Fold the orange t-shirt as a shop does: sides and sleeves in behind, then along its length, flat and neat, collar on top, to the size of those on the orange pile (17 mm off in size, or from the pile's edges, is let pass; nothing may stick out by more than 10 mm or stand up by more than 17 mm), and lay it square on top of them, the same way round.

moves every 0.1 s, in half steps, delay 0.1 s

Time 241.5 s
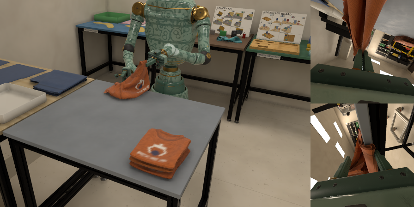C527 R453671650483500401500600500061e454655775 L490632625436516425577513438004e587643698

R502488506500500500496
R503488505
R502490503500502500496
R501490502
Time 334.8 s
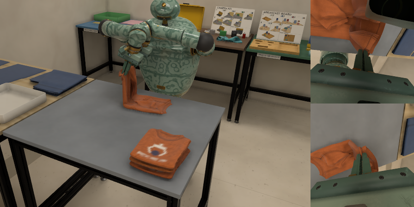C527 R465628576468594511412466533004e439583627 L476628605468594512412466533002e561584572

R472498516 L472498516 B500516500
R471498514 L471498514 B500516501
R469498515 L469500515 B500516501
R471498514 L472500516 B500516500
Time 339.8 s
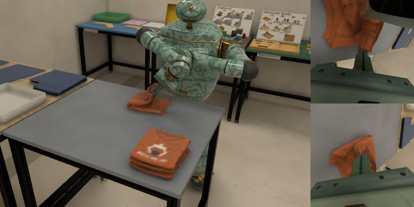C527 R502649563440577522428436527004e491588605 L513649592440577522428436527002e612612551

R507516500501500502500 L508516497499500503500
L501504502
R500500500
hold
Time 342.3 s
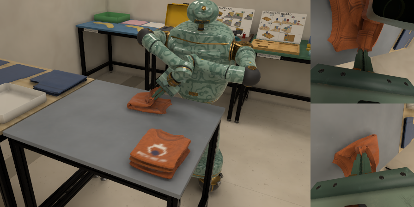C527 R503653562439576523429435527004e492588601 L515653591439576523429435527002e612615545

R471498514 L471498514 B500516500
R474498515 L474498515 B500516500
R475498514 L474498512 B500515500
R476498511 L476498511 B500514500
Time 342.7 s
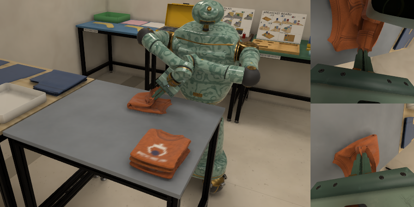C527 R503653562439576523429435527004e492587601 L515653591439576523429435527002e612615544

R474500512 L475498514 B500513500
R479498511 L479498511 B500512500
R480498510 L480500510 B500511500
R485498510 L485500510 B500509500
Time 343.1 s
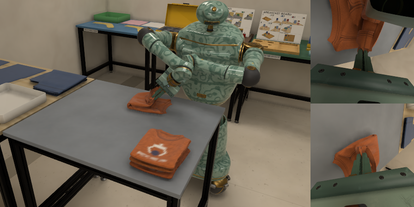C527 R503653562439576523429435527004e493587601 L515653591439576522429435527002e611615543

R487500509 L485498507 B500508500
R487498506 L487498506 B500507500
R492498505 L492498505 B500505500
R495498503 B500503500
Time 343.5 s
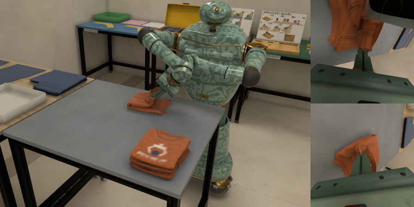C527 R504653562439576523429435527004e493586601 L515653591439576522429435527002e611615543

R497500502 L497500502 B500502500
hold
L501498502
hold
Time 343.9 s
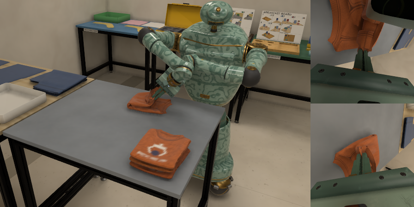C527 R504653562439576523429435527004e493587601 L515653591439576522429435527002e611615543

hold
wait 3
R503504501502500506500 L503504501500500504500
R506510501504500509500 L506510501504500509500
R507514500503500512500 L507516500506500513500
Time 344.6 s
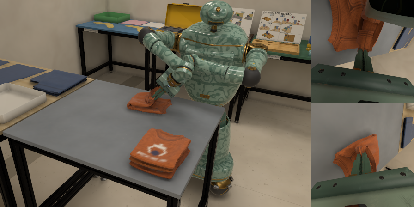C527 R504654562438575523430434526004e494587600 L515654591438575522430434527002e612616542

R507516500504500514500 L507516500505500516500
R507516503505498516500 L507518503505500516500
R505518504506498517500 L505518504506500517500
R502520503506500517500 L504518502506500517500
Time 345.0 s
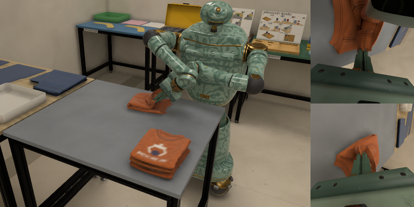C527 R505657562430567526437426523004e501588596 L516657591431567526437426524002e618625542

R502518503505500516500 L502518503505500516500
R502516503504500514500 L500518504505500516500
R500514504504500514500 L502518506507500515500
R500512504506500513500 L502514503506500513500
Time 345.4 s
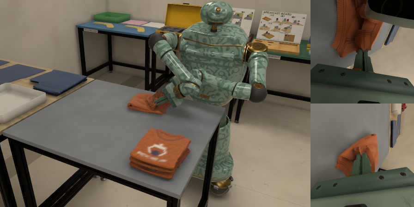C527 R506662563422556529448417519003e509593592 L517662592422556529448417519002e625638544

R502510503505500511500 L502510503502500511500
R501506502 L501506502
L501502502501498502500
hold
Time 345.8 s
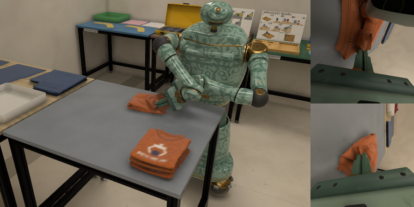C527 R506664563419550530453413517003e512594591 L517664592419550530453414518002e627642545

L501498502500500500500
hold
hold
L498500501
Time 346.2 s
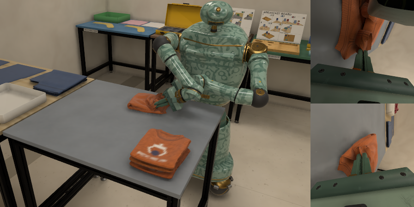C527 R506664563419550530453414517003e512594591 L517664592419550530453413517002e627642545

L500500500
R504500500 L504500500
R509500499 L509500499
R511500498 L511500498
R512500497 L511500498
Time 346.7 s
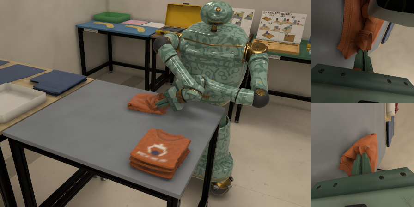C527 R507664563419550530453414517003e513595591 L518664592419550530453413517002e628642545

R508500497 L508500497500502500500
R504500500 L506500498
R503500501
hold
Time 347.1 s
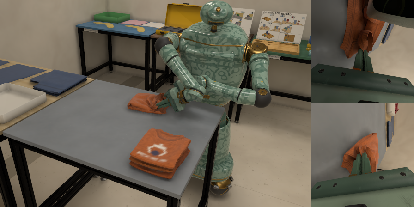C527 R508665562419550530453414517003e515595590 L520665591419550531453414518002e630642544

hold
hold
R500498500499500503514 L503498501500498500514
R502496499499500503516 L503498501498498501518
R504494500 L504496500
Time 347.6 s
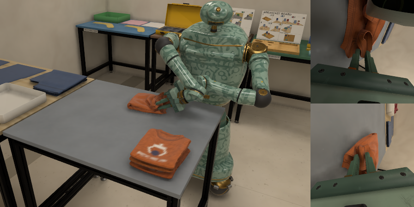C527 R508665562419550530454413517019e515595590 L520664591419550530453414517020e630642545

R506494501500500500505 L504494500500500500504
R507494500 L504494500
R508494497 L507496500
R511494495 L512494497
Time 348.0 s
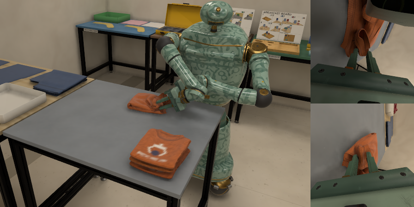C527 R510664561418549530454413517025e517594590 L521664591419550530453413518024e631642544

R516494495 L517494494
R522492493 L522492493
R528490492 L528490492
R534486490498500497500 L533486488498500497500
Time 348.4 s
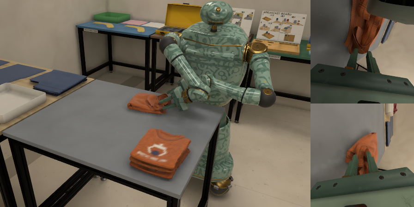C527 R514662560419550530454413517024e520594589 L525662589419550530453413518024e635641543

R536482489497500492500 L536482489497500492500
R533474488496500491500 L534474490496500491500e520450483
R530468490495500489500 L530468490497500488500e511440481
R522460493494500483500 L522462493494500483500e495434482
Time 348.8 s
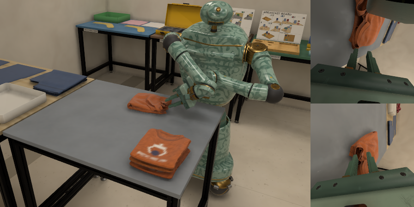C527 R521658557421555529449416519024e525592589 L532658586421555528448417519024e641634540

R514460496494500480500 L514460496493502481500
R506474498495500489500 L504474500497502488500
R503490501 L501490502500500496500
hold
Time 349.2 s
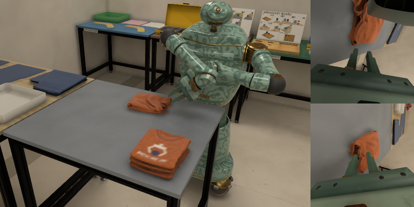C527 R524651556428564526440423522024e522586591 L535651586428564527440423522024e639621537

hold
hold
hold
R493500504499500491500 L494498502496500493504
R487498509497502485505 L486496504493500485500
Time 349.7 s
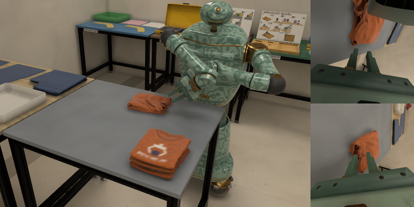C527 R524651556429566526438425523024e519585592 L535651585429566526439425523027e637620537

R482496512497502481500 L478496507491498482500
R483498511496502479500 L480496506491498482500
R483498511496502479500 L482496505490498480500
R482498512496500479500 L480496506490498480500
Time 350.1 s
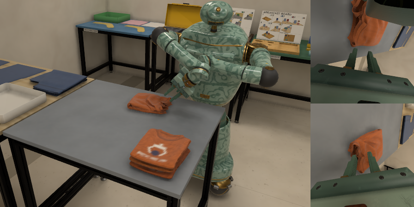C527 R520651558439575525429434525029e510584594 L531651586437575521430434527028e629613538

R482498512495500477500 L478496507487498480500
R482498512495502474500 L479498504489498479505
R483498514495502474500 L479498504488498477500
R483498511495502474505 L479498504488498477503
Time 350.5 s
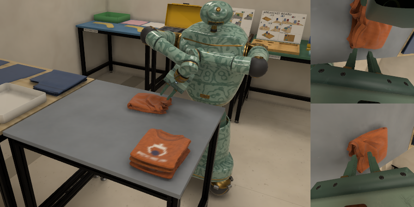C527 R516650561454586522419449528029e496585600 L526651587450586513420449531033e616602541

R483498511494502473500 L479498504488498477500
R484502513496502472500 L481500503486498475500
R483506514496502472500 L479504501486498475500
R484508513494502473500e446538538 L478508500486498475503
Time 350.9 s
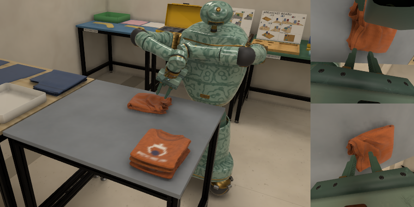C527 R512651563473594519410468531034e483589607 L521651588467594503411468534031e603593548

R486512511494502473500 L479512501486498475500
R486514511494502473500 L481514500486498475500
R489516509494502473500 L486516500486498475500
R494516506495502474500 L491516501487498480500
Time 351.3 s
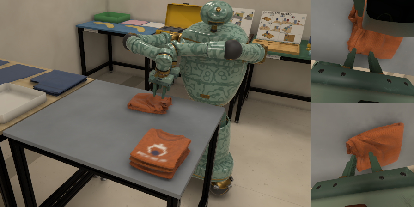C527 R509654565494599515406489533034e472598615 L517654588486599493407489534034e591589558

R498518504498502482500 L496518500491500487500
R499518503499500491500 L498518501495500492504
R503520501 L501520502
R500522500 L501522502500500500497
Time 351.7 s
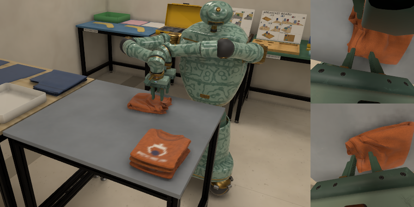C527 R508658566505599513406500534034e468604620 L516658588496599487406500534038e584589565

R500522500 L501522502
R501518502 L500520500
R501510502
L501502502
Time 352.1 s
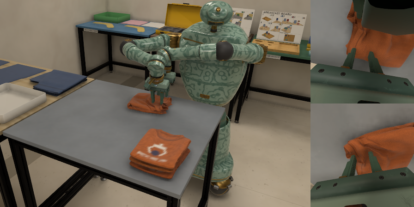C527 R508663566505599513406500534034e467607620 L516663588495599487406500534035e583592565

hold
hold
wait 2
R501502502 L502502499
R501506502 L502506499
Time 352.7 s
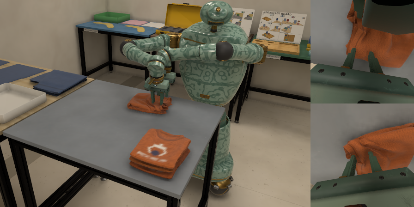C527 R508663566505599513406500534034e467608620 L516663588495599487406500534035e583593565

R500508500 L501510502
R502508499 L501510502
R503508501 L501510502
R501508502498502501500 L500510500
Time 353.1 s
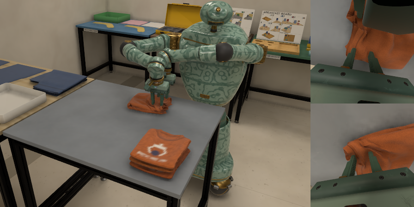C527 R508665566505599513406500534035e468609620 L516665588495599487406500534035e583594565

R500510500 L501510502
R500510500 L502510503
R502508499 L502510503500498500500
R500508496 L502508503
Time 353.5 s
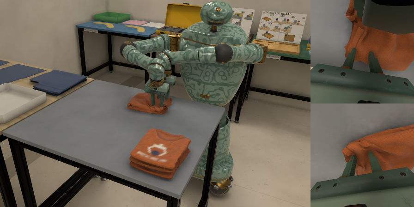C527 R508667566504599513406500534035e468610620 L516668588495599487406500534035e582595565

R498510494 L502508506
R498508494 L503508508
R498506494 L504506509
R497504492 L504504509
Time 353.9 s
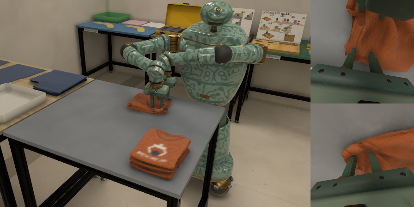C527 R508669564504599513406500534035e468612619 L516670589495599487406500533035e582596565

R497504492 L504504509
R498504494 L503504508
R500502496 L502502506
R499502498 L502502503
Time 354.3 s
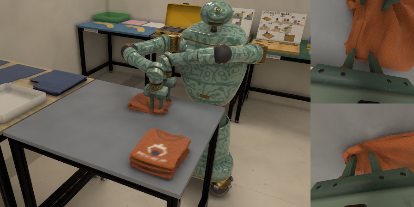C527 R507670563504599513406500534035e469613618 L517671591495599487406500533035e582596565

hold
hold
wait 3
R502500499502498499500
R503500498 L503500501500502500500
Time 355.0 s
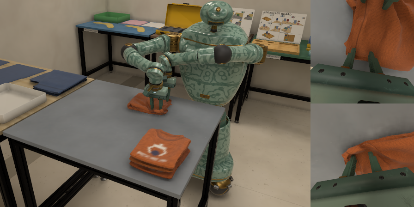C527 R507671563505599513406500534034e469613618 L517671591495599487406500533035e582597565

R506502498 L506502498
R508500497 L508502497
R509500496 L509502496
R514500496 L514500496
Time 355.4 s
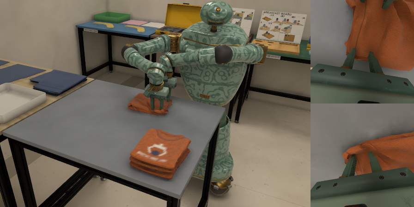C527 R508671562505599514406500534035e470613617 L518671590495599487406500534035e582597565

R516502495 L516500495
R517500494 L517502494
R519500493499502498500 L519502493
R521500491 L521500491
